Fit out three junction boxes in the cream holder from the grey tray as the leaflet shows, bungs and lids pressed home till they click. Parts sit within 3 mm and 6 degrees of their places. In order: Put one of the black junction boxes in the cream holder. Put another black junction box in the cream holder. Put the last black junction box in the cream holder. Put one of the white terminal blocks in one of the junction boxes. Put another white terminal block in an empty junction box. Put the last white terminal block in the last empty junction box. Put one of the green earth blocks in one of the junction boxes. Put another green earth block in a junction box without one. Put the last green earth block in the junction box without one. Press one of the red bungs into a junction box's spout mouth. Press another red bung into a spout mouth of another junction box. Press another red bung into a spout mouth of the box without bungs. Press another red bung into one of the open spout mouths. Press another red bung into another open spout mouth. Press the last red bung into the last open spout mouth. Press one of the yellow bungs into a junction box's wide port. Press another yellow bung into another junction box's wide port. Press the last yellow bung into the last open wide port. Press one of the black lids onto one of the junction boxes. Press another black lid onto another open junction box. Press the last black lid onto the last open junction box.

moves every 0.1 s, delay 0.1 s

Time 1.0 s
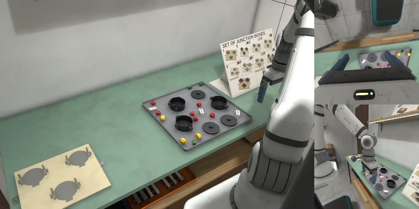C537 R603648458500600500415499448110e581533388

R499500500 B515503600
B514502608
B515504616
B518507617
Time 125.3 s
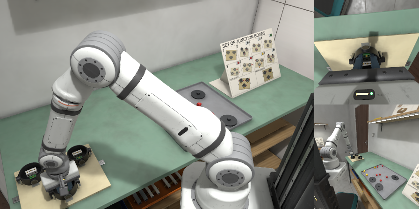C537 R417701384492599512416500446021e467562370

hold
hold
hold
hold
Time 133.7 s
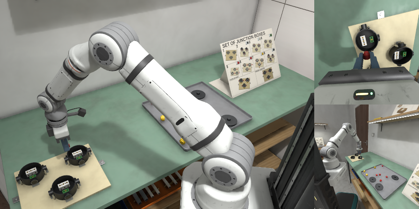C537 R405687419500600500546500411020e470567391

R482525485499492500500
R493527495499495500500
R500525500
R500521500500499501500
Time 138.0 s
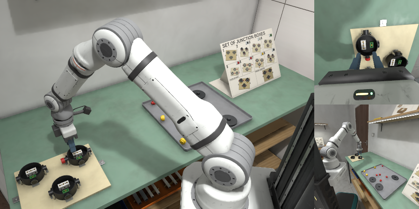C537 R419685426499600500555500416035e478560396

R549499533500499500500
R550500532500499500500
R550500532500498500500
R550500532
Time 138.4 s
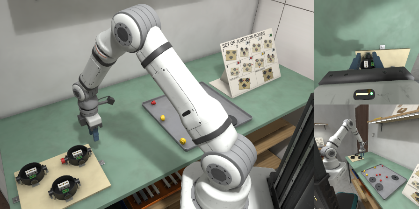C537 R439685440499600500556500417035e489556404

R550500533501499499500
R550500532501499499500
R550500532
R550499532500499500500
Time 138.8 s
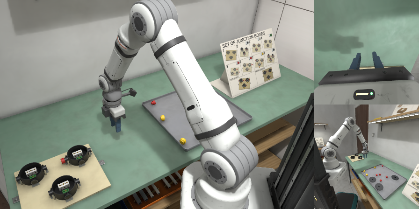C537 R459685453499600500558500418035e499554411

R550499533500498499500
R550500533
R550501532
R550500532500499500500
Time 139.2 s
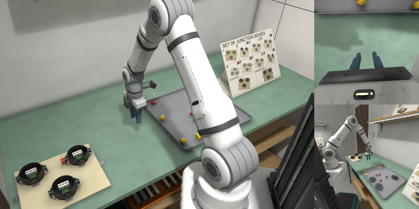C537 R479685466500600500559500419035e510554418

R550500532
R549500533
R549500532501499499500
R550499532
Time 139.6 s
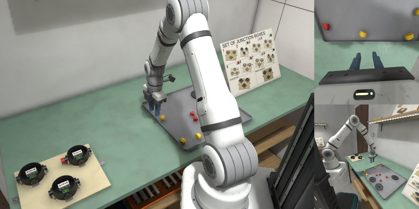C537 R498685480499600500560500420035e521555425

R550500532500498499500
R550500533
R550500532
R550499532501499500500
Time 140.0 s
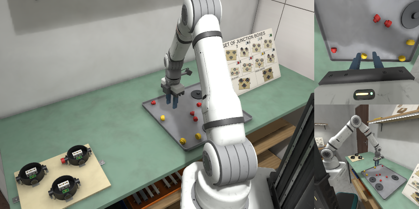C537 R519685493500600499562500421035e532559432

R549500532
R549502532500499499500
R547507530500499499500
R543512528
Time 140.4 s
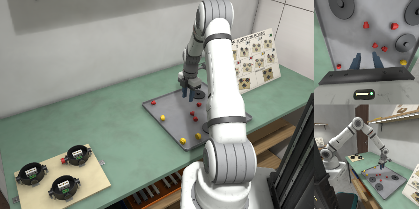C537 R538686506500600499563500422035e542566438

R531521520500499500500
R519525513
R507519505
hold
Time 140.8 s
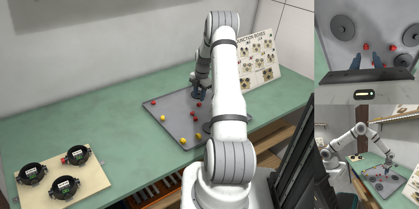C537 R550694514499600499564500423035e548575444

hold
hold
R500500500
hold
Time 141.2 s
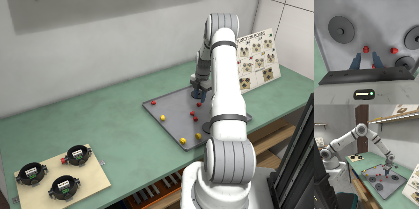C537 R550695514500600500564500423035e547575444

hold
R499507500
R498513500
R498518500
R499517500
R500516500
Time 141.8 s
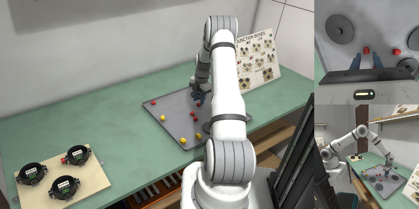C537 R549700514500600499564500423035e547579446

R500512500
R500507500
hold
hold
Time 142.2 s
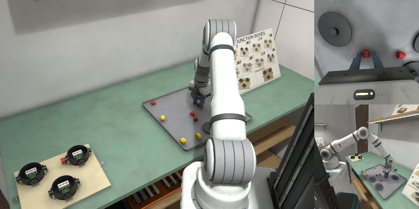C537 R549704514500600499564500423035e547581448

R500499500501500500465
hold
hold
hold
